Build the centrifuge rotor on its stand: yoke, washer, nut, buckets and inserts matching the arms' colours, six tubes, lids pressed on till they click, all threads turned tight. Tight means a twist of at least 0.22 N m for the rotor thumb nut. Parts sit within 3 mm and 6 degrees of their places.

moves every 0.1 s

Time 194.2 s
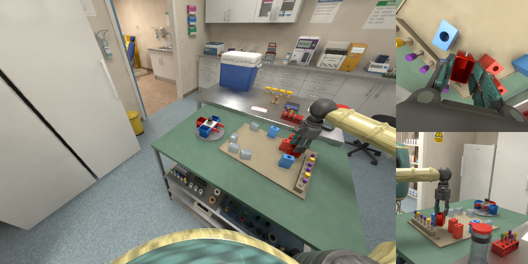C539 R630628376500600500510500600040e678579266 E488540

R485458508500496500500
R480464511500495500500
R475475513499493500500
R471485516500491499500
R466494519500490500500
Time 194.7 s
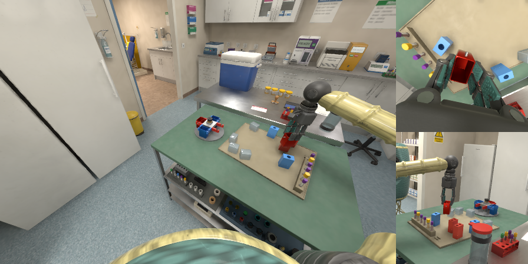C539 R618614383500600500497500600040e675577279 E488540

R461499522500488500500
R456501525500487500500
R453501527500486500500e485497542
R452500528500485500500e482499543
R451501528501484501500e480498542
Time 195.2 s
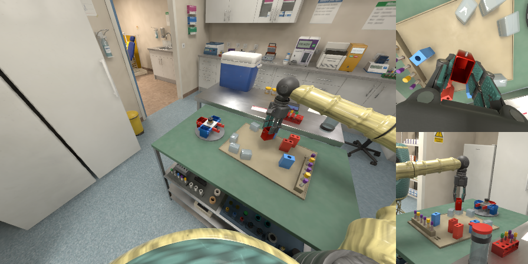C539 R595613397501600499471501596040e668574302 E488540

R451500529501484501500e477496543
R453501529500485500500e475497543
R454501529500485500500e472497543
R452500529500484501500e470497542
R450498528501484500500e467497542
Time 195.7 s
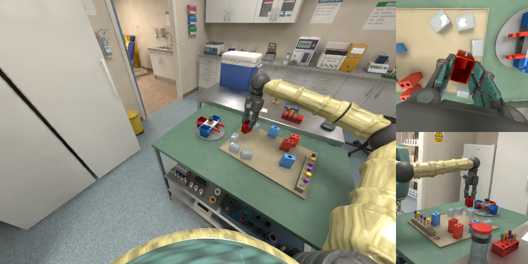C539 R570613413500600499444501583040e654572326 E488540

R449498528501485500500e466498540
R452500526501486500500
R457500525501487500500
R461500522501488500500
R466499519500489501500
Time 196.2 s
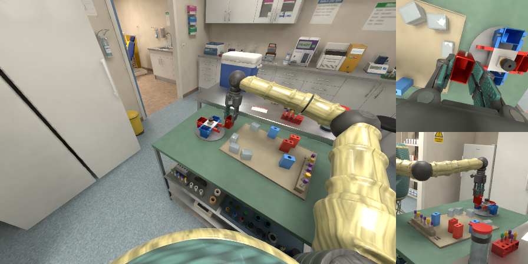C539 R546614427500600499425501567040e635571345 E488540

R471498516500491500500
R477499513501493500500
R481500510501494500500
R486501507501495500500
R491502505
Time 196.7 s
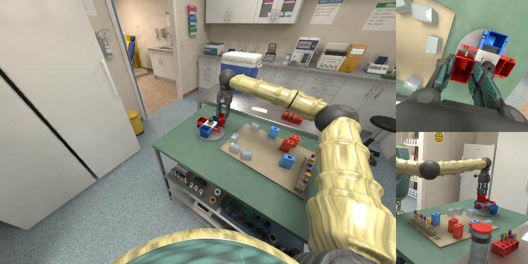C539 R536615433500600500418500557040e625570353 E488540

R494503502500499500500
R498503501
R500503500
hold
R499500499
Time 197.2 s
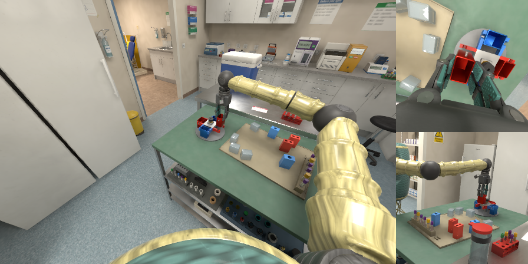C539 R535616433500600500418500557040e624571354 E488540

hold
hold
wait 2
R500500500
R501500499
hold
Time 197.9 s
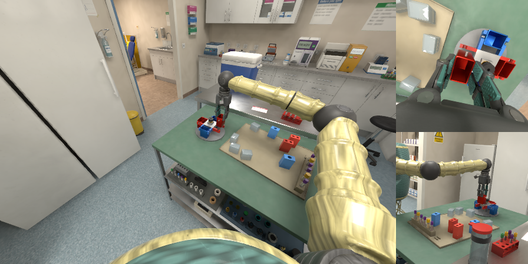C539 R536617433500600500418500557040e624571354 E488540

R501499499
hold
hold
R498502498502499498500
R498505496505498496500e503504498
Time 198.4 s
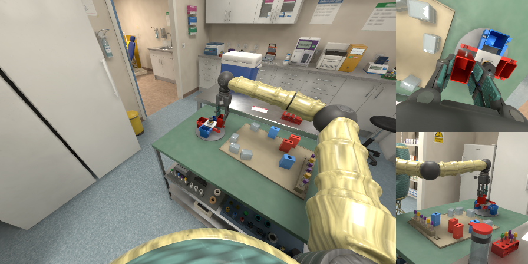C539 R535618433502600502417501556040e624571354 E488540

R497507495506499496500
R498508496505500496500
R498507498503500497500
R498505499
R498502498501500500500
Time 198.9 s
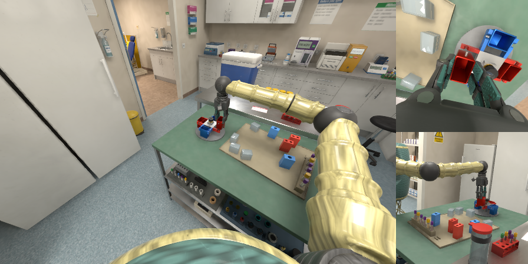C539 R535621432507599508417501556040e625572353 E488540

R498500497
R499501498498500501500
R501503501495500503500
R502508504494500504500
R502513504494500504500
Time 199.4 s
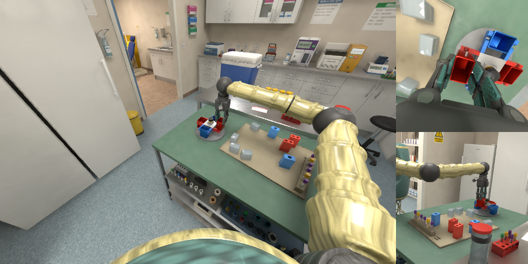C539 R535624432502600502417501556040e625574353 E488540

R502517503
R501520501499500501500
R500519500
R500516500
R499513499
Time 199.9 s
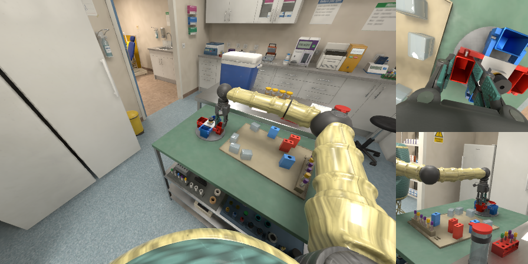C539 R536634433501600500417501556040e625577354 E488540

R500510499
R500507499
R500505500
hold
hold
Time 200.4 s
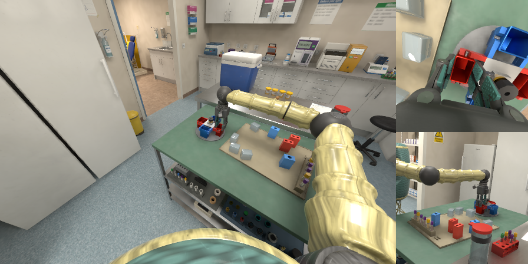C539 R536637433501600500417501556040e625579353 E488540

R500500499500500500510
R500500499500500500506
hold
R499500500
R499499500e499502501
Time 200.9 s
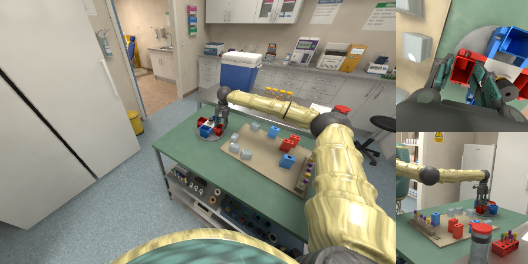C539 R536637433501600500417501556046e625579353 E488540

R499493500e500501501
R500486500e500497500
R500481499e500492500
R502482498500501500500e502495499
R506489498500503500500e505497496
